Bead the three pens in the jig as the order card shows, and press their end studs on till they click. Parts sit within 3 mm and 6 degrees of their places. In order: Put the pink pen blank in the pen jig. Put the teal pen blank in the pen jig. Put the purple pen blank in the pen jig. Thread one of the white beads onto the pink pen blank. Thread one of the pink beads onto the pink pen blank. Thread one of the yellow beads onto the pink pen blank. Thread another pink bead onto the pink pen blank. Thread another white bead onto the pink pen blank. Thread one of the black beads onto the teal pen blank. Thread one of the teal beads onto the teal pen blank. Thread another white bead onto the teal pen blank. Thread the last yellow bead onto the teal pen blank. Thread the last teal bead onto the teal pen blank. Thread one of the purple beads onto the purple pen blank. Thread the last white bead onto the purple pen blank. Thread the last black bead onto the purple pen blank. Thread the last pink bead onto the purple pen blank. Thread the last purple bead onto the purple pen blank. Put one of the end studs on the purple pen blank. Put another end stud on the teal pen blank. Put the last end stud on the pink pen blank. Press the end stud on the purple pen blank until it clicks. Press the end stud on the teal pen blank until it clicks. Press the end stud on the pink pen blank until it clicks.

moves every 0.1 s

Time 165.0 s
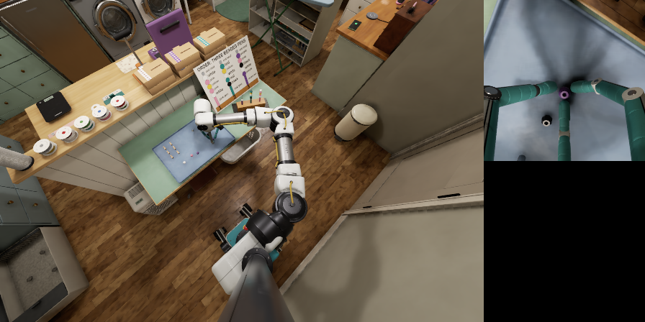C570 R453734372500600500427500431021t500483699i514508699m486508699e544659355

Rm506496498
Ri496497499m504498499
R500498499i495497499
hold
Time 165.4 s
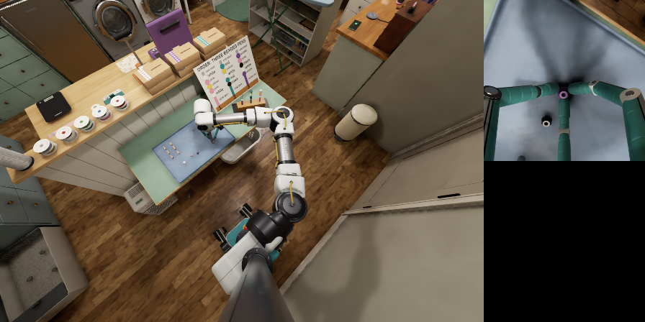C570 R453735372500600500427500431013t500485698i511506698m490506698e544659355

hold
hold
R500497499i496498498
R500495499
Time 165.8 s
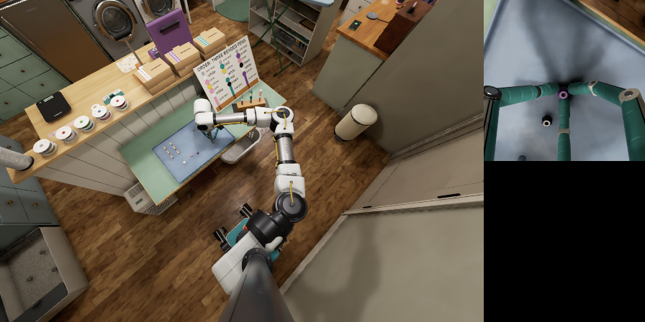C570 R453734372500600500427500431012t500485698i510506698m490506698e544659355

R501488499
R502480501
R508471509
R514467519m504498499
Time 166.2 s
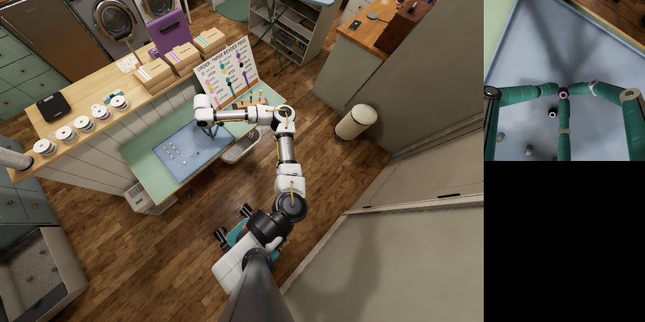C570 R455727374500600500427500431013t500485698i510506698m490506698e545657355

R522466529
R527466535e514486499
R530466538e514485499
R530467539
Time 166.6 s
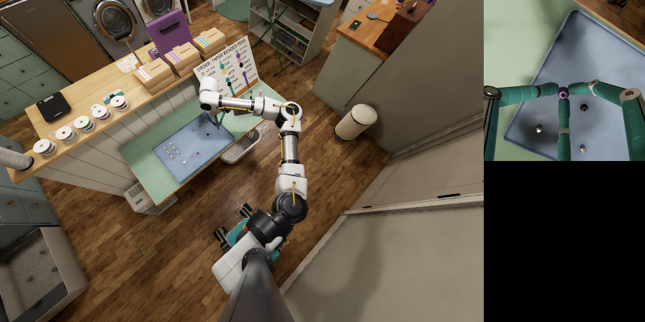C570 R464715388500600500427500431012t500485698i510506698m490506698e550651355

R530467539
R530467540
R530466539
R530467539
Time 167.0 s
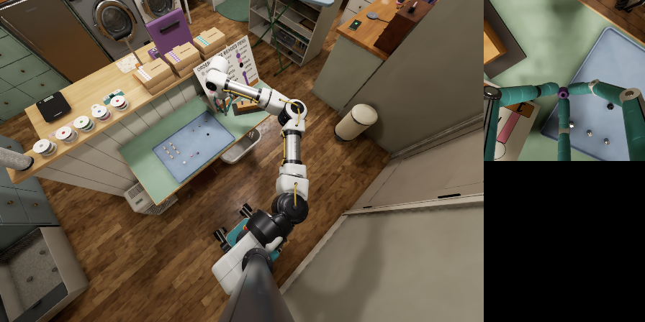C570 R474705401500600500427499431012t500485698i510506698m490506698e553647354

R530467539e497486498
R530467539m505499498
R531469540
R531473540
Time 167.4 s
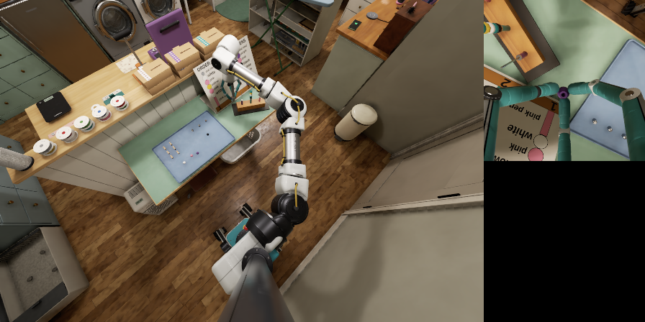C570 R486692418500600499427499431012t500485698i510506698m490506698e550642354

R531480540m504498499
R529486537
R524491529
R517495520
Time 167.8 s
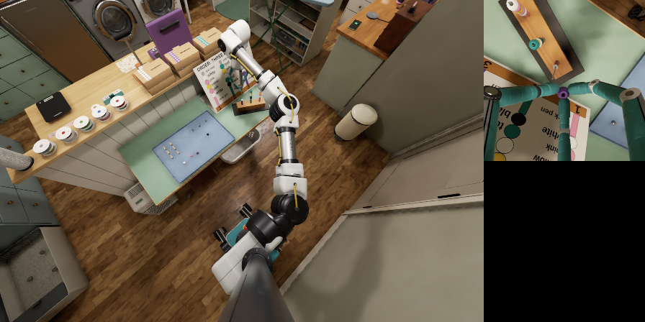C570 R496688431500600499427499431012t500485698i510506698m490506698e542638353

R509497510
hold
hold
R501499497t500502500
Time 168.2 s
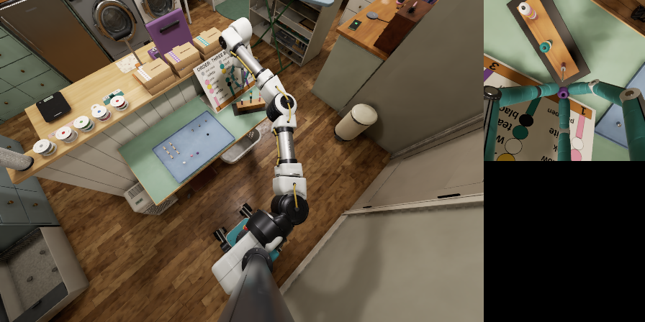C570 R497687434500600500427500431012t500485698i510506698m490506698e539638353

hold
hold
hold
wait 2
R499499496
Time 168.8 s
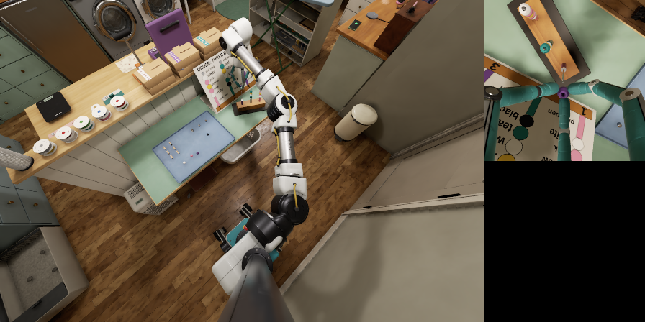C570 R498688434500600500427500431012t500485699i510506698m490506698e539638353

Ri496499499
hold
hold
R501506498
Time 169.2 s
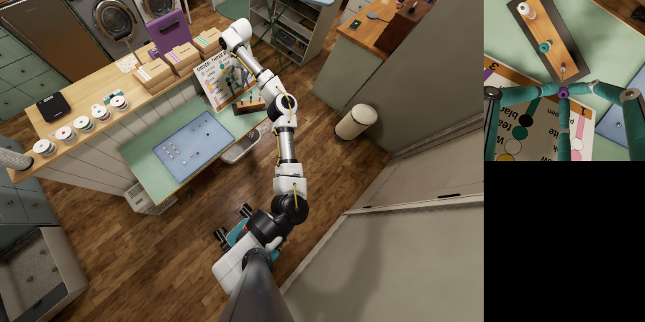C570 R497688434500600500427500431013t500485698i510506698m490506698e540638353

R502514498
R502519498e503508501
R502518498
R501516498
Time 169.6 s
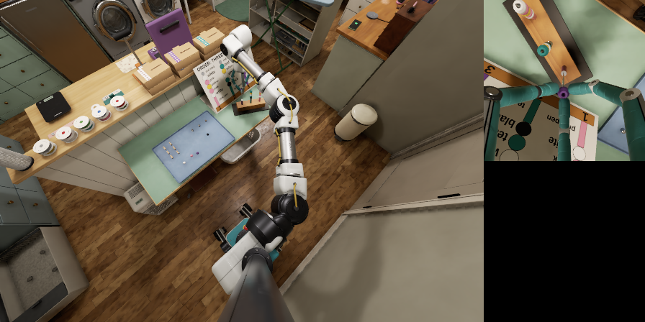C570 R498695434500600500427500431013t500485698i510506698m490506698e542640354

R501516497
R500520497
R501525497
R501529497
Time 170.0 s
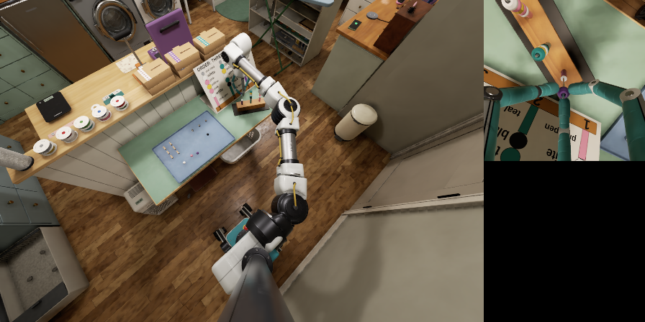C570 R498702434500600500427500431013t500485698i510506698m490506698e545644354

R501531498
R500527497
R500521497
R501512497i496498499
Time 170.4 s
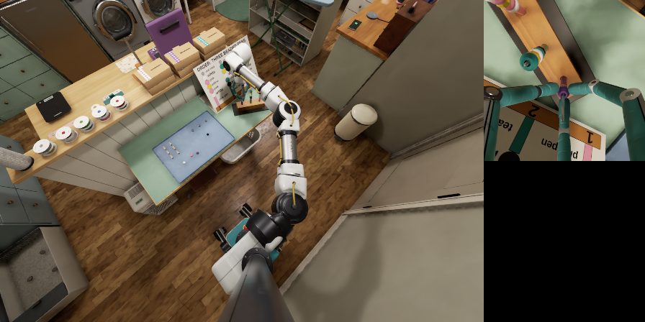C570 R498713433500600500427500431013t500485698i510506698m490506698e547649354

R500505498
hold
hold
hold
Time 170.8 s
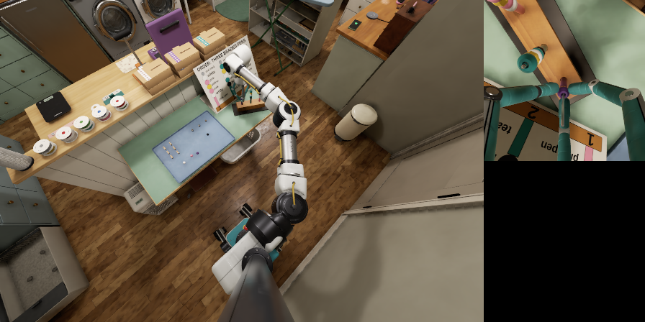C570 R498714434500600500427500431013t500485698i510506699m490506698e547650355

R500497497i497498499m503499499
Rt500501500i499499500m501500500
R500497498t500499500i501500500m499500500
Rt500498500i501501500m499501500
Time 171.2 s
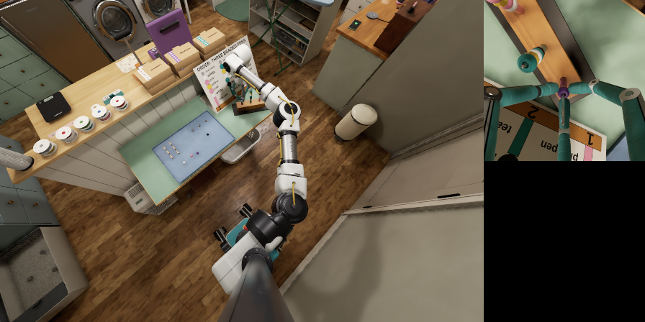C570 R498714434500600500427500431014t500485699i511506699m489506699e547650355

R500498498t500498500i502501500m498501500
Rt500497500i502502500m498501500
Rt500494500i507504500m493504500
Rt500488500i511507500m488507500
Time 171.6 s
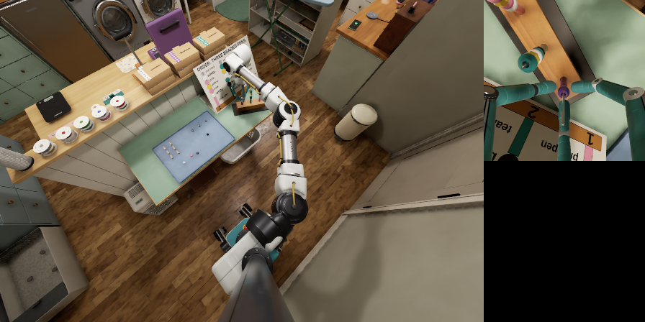C570 R498714434500600500427500431025t500479699i516509699m485509699e547650355

Rt500490501i511506501m489507501
R500497498m493504501
R500489498
R500477498i501501500m499501500
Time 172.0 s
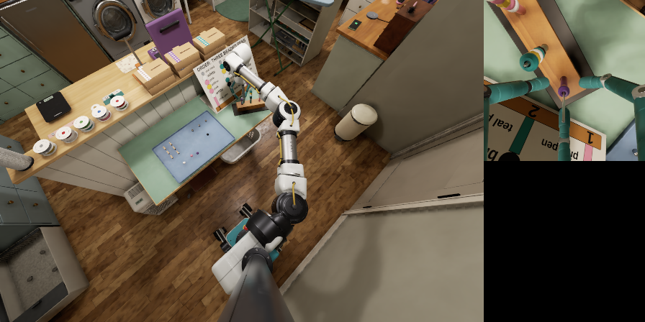C570 R498712434500600500427500431044t500471700i525514700m476514700e547650354

R500461498e487482500
R499448497e483475499
R494442492m499500500e483473498
R487445484
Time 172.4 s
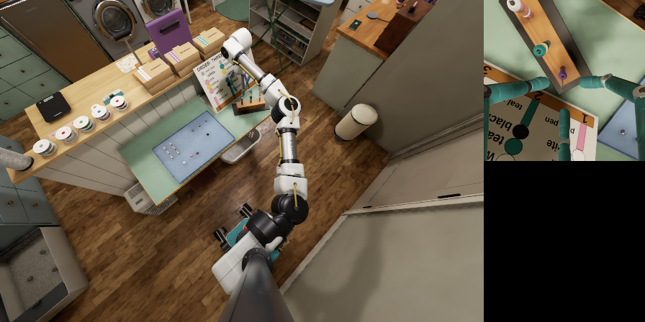C570 R497696433500600500427500431045t500471700i525515700m475515699e544642354

R477465471
R467487458
R461506451
R459514450e508510501
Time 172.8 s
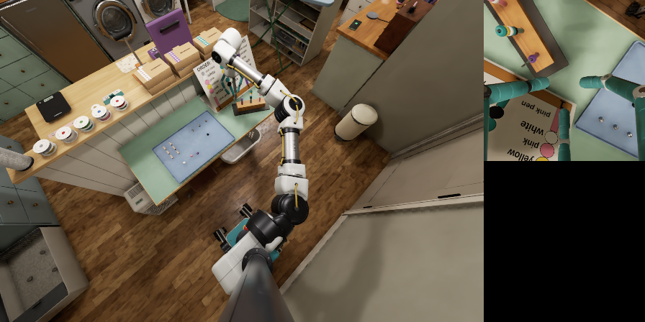C570 R485690418500600501427501431046t500471700i525515700m474515699e548640354

R460517451e504510501
R460518451e499508501
R460519451
R459519451
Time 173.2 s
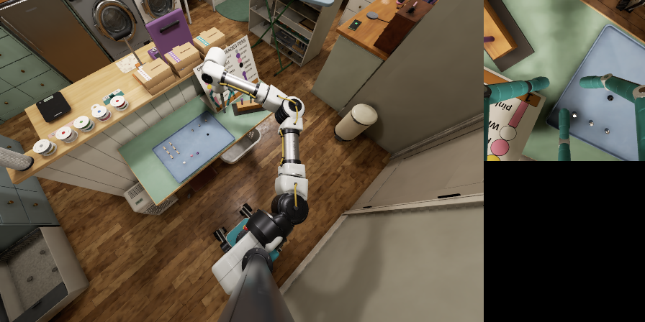C570 R471697401501600501427501431046t500471700i525515700m474515699e549643354

R460519451
R460519451
R460518452e483507501
R460518451e479506501
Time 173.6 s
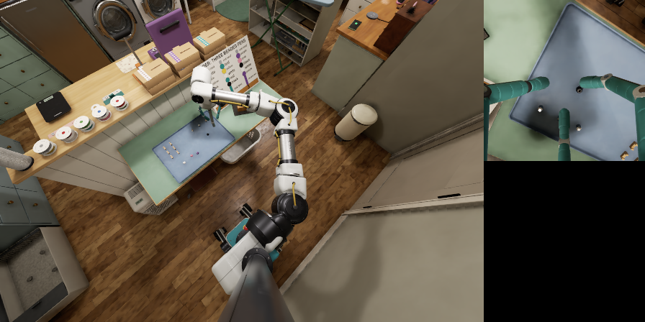C570 R456704383500600501427501431046t500471700i525515700m474515699e543647354

R460518452e477506500
R460519451e475508499
R460519452
R460519452
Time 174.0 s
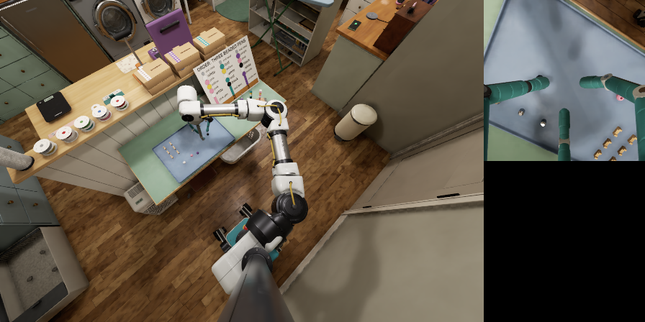C570 R441712366500600500427501431046t500471700i525515700m474515699e533649355

R460519452
R460519451
R460518451e463508493
R461518452e463507492
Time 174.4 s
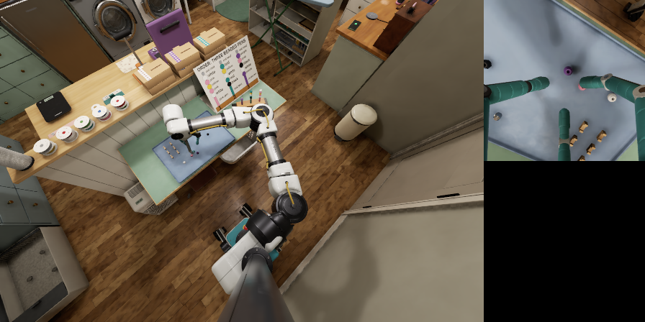C570 R429719351500600500427500431046t500471700i525515700m474515699e520653353

R462518454e463508490
R464517457e465510489
R472513465
R481508475
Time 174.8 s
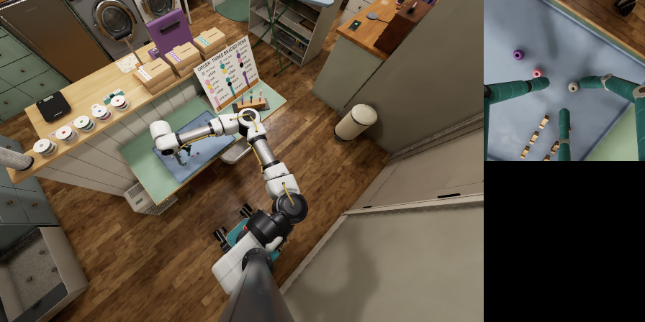C569 R417725335501600500427501431046t500471700i525515700m474515699e507655348

R490504487
R496501494
hold
hold
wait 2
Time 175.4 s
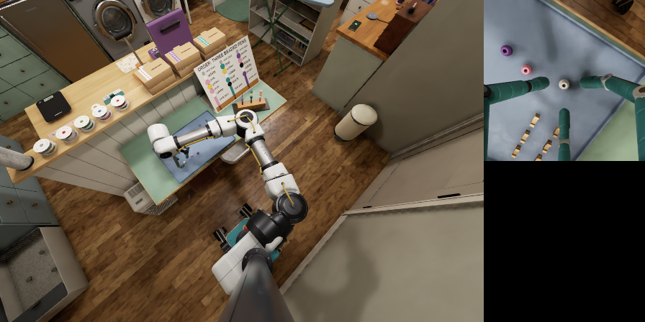C569 R414726332500600500427500431046t500471700i525515700m474515699e505656347

R500499499
R501499500
hold
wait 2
R499506498t500503500i497498500m502499500
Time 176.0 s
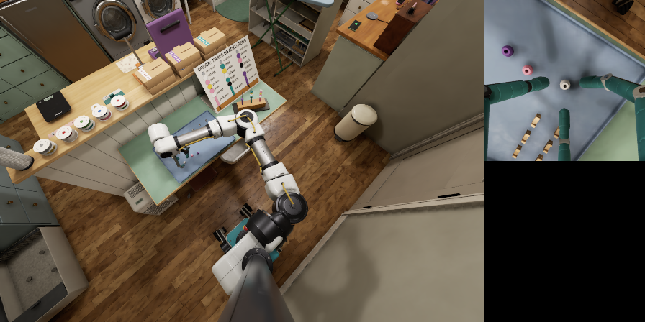C569 R414726332500600500427500431046t500471700i525515700m474515699e505656348

R499513498t500509500i492495500m507496500
R500518498t500502500i498499500m502499500
R500517499t500506498i493496498m508496498
R500513499t500503500i498499500m502499500
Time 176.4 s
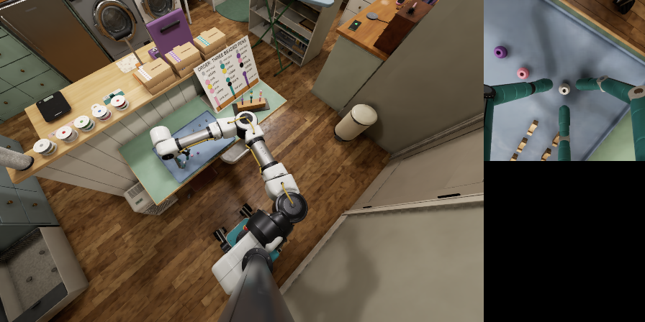C569 R414732332500600500427500431035t500476699i520512699m479512699e505659347

R500509499i496498500m504498500
R500504498t500502501i498499501m502499501
Rt500501500i498499500m501499500
R500500499t500506498i493496498m507496498
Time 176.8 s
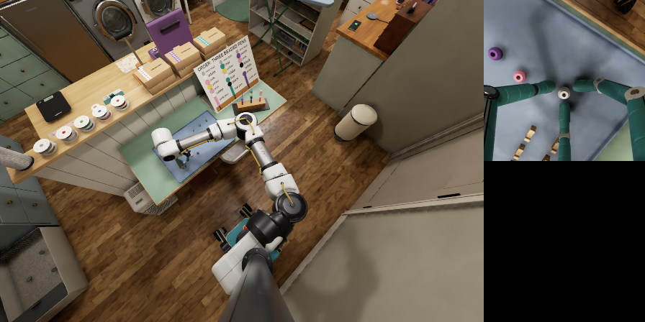C569 R414734332500600500427500431026t500481700i517510699m483510699e505660347

Rt500506498i493496498
Ri493496498
Rt500502500
Rt500502500i497498499m502498499
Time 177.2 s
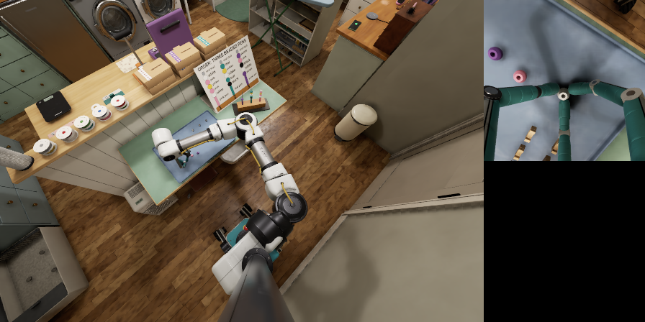C569 R414735332500600500427500431014t500486698i511506698m488507698e505660347

Ri498499500m502499500
Rt500501500i499499500
hold
R500497498t500502500i498499500
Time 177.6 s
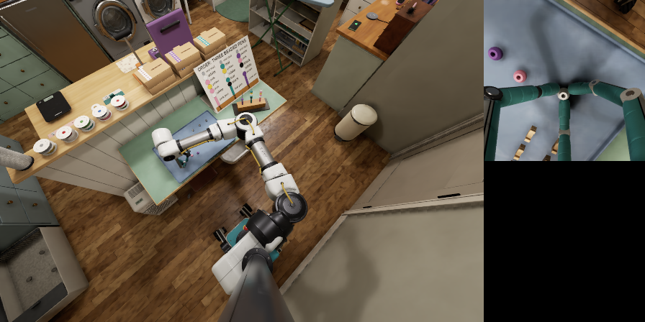C569 R414735332500600500427500431013t500486698i511506698m489507698e505660347

R500495499
R501487500
R504480503t500502500i497498499m503498500
R512474512
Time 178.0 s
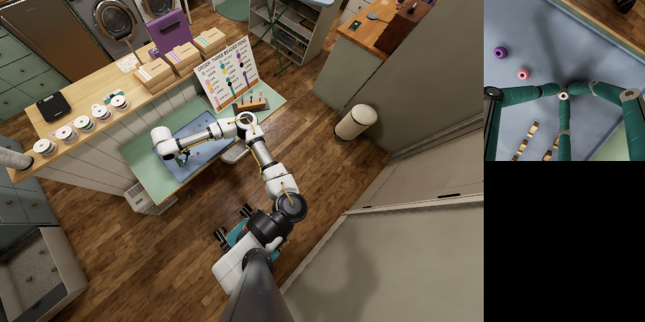C569 R415731333500600500427500431013t500487699i510506699m489507698e506659348

R521473523m503498499e523485509
R530474534t500503499e532486511
R535476541e537488511
R538479544e538491510
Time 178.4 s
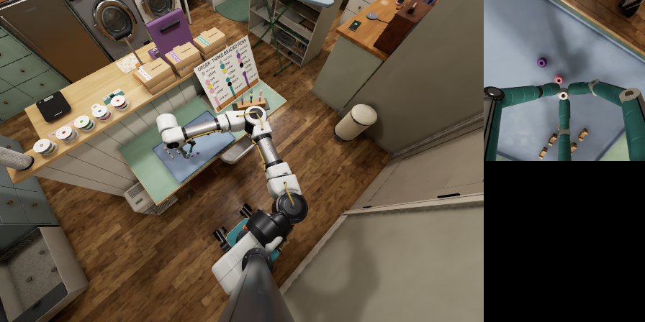C569 R422723342500600500427500431012t500487699i510506699m489507698e516654352

R539479545i496499499e538492508
R538479544e536492507
R538479544e534492505
R538479544
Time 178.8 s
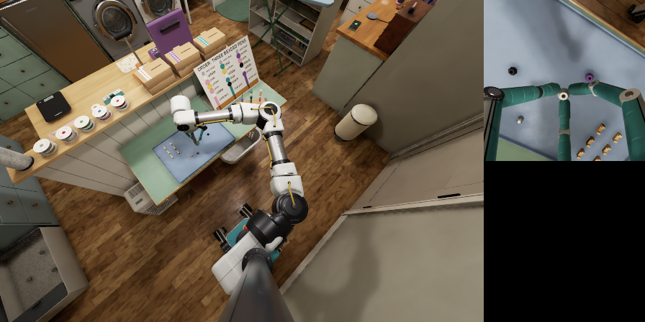C569 R436715359499600500427500431012t500487699i510507699m489507698e529650354

R538478544
R539479544
R539479544
R538479544e521492500
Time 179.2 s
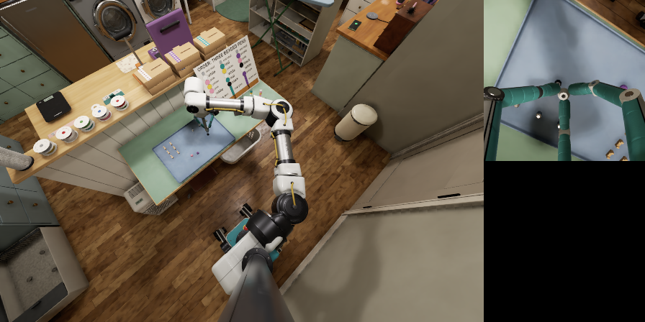C570 R451707378500600500427499431012t500487699i510507699m489507698e540648355

R538479544e519491499
R538479544
R538479544
R539479544
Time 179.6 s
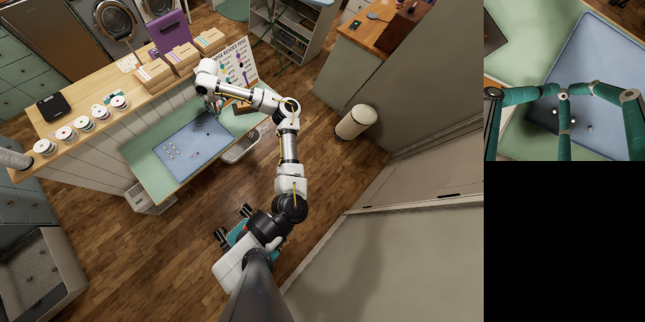C570 R463701393500600500427500431012t500487699i510507699m489507698e546645355

R539479544
R539478544e502491499
R538478544e498489498
R538480544
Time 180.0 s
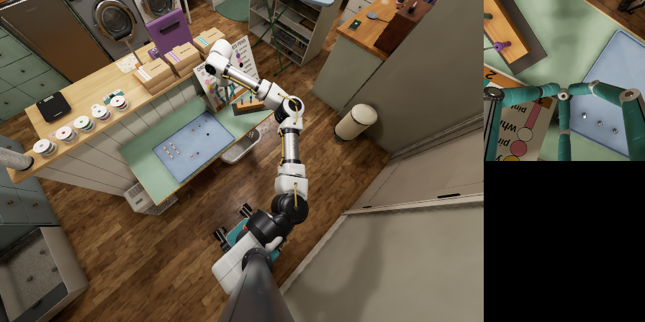C570 R479693412500600499427499431012t500487699i510507699m489507698e548642354

R538484544
R537490542i497497499m505498499
R534494538t500503499i496497498
R527497530
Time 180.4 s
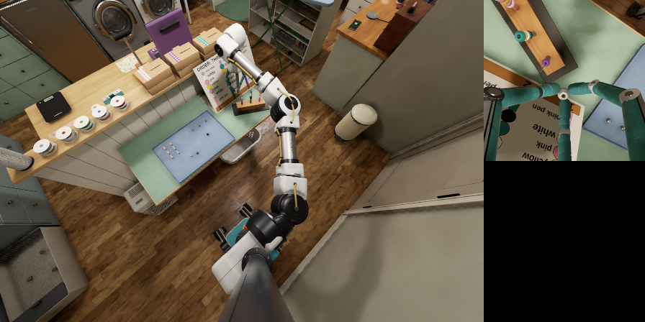C570 R491689427500600499427499431012t500487699i510506699m489507698e542639354

R519499520t500504499i495498498
R511500510
Rt500502500i497499500m503498499
Ri497499499
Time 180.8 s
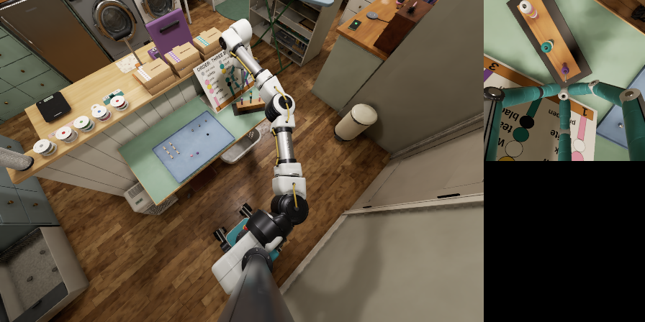C570 R497689435500600499427499431012t500488699i510506698m489507699e538638353

hold
Rt500502499
hold
hold
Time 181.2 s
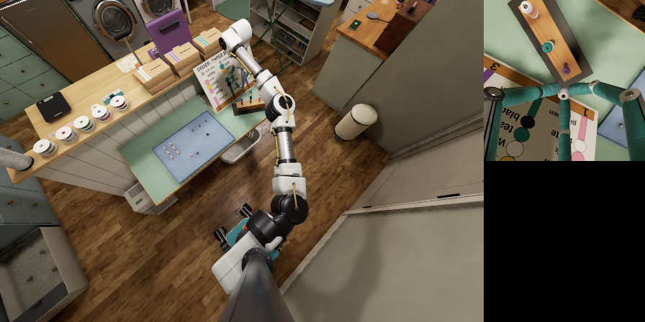C570 R497689435500600500427500431012t500487699i510506698m489507699e538638353

R500498496
hold
hold
R500499496
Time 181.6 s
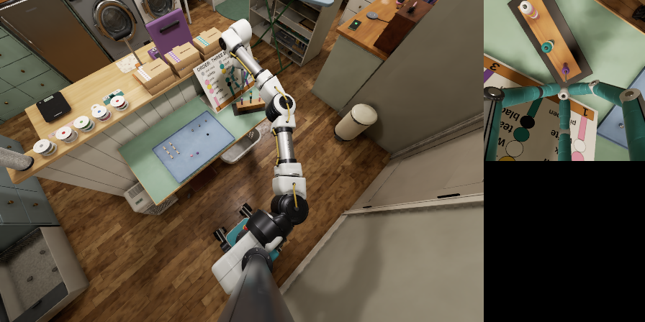C570 R497689435500600500427500431012t500487699i510506698m489507699e538638353

hold
Rm504498498
Rt500503499
R501502496i496498499
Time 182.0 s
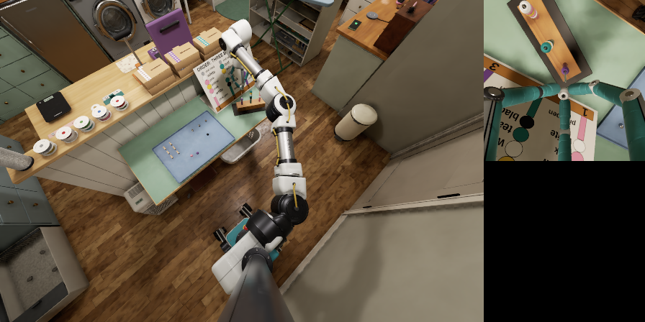C570 R497689435500600500427500431012t500487699i510507698m489507698e539638354

R503510495
R504516494m505498499
R503517495
R501516496e505507500
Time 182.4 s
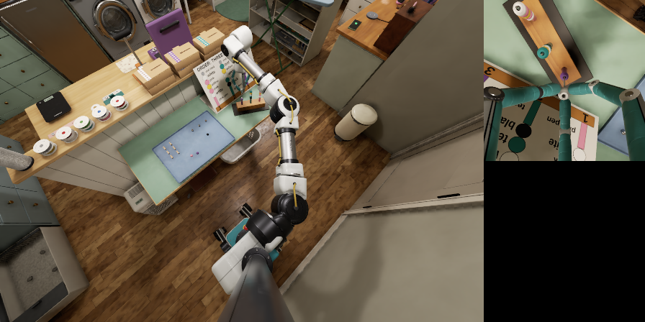C570 R498695434500600500427500431012t500488699i510506699m489507699e543642354

R500517496i495498498m504497498
R501521497
R501527497
R501529498
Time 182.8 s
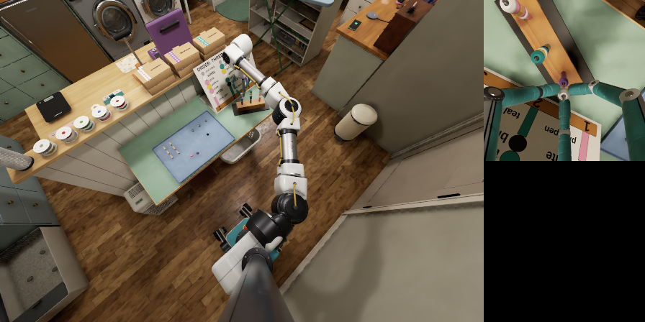C570 R498704433500600500427500431012t500488699i510506698m489507698e546645354

R500526498
R501519498
hold
R500502497
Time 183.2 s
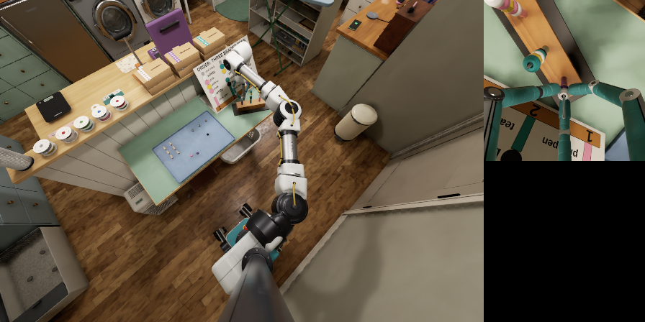C570 R499711433500600500427500431012t500488699i510506698m489507698e547649354

hold
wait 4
R500498498
hold
hold
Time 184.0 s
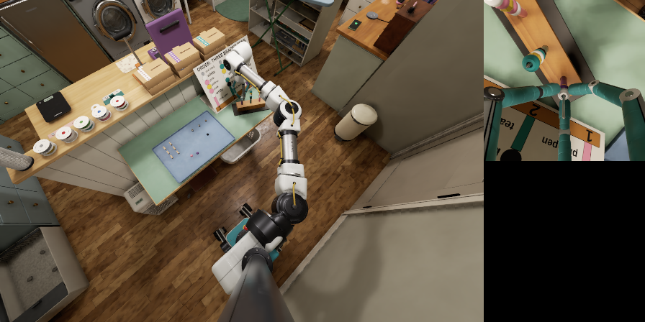C570 R499711433500600500427500431012t500488699i510506698m489507698e548649354

R500497498t500502499i498499499m503499499
Rt500499500i500500501m500500501
R500497498i501500500m499500500
Rt500498500i501501500m498501500
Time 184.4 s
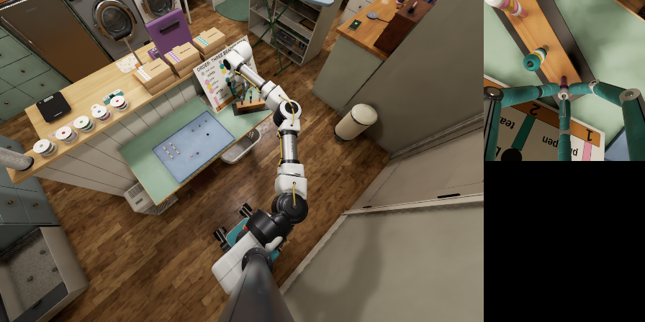C570 R499711434500600500427500431014t500486699i511507699m488508699e547649354

Rt500498500i502501499m498501499
Rt500497500i503502500m497502500
Rt500491500i509505500m492504500
Rt500487501i512507501m489506501
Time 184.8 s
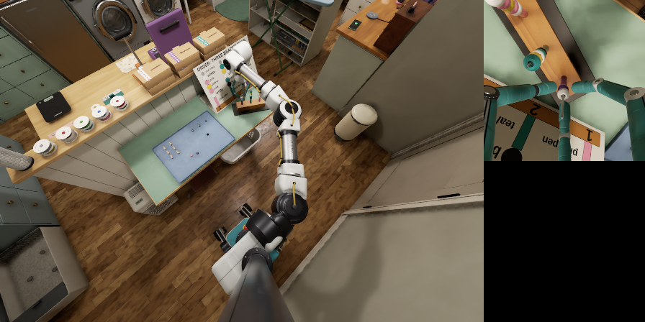C570 R499710434500600500427500431023t500482699i515509699m484510699e547649354

Rt500489501i511505501
R500497498
R500489498t500498500m498501500
R500479498i501501500
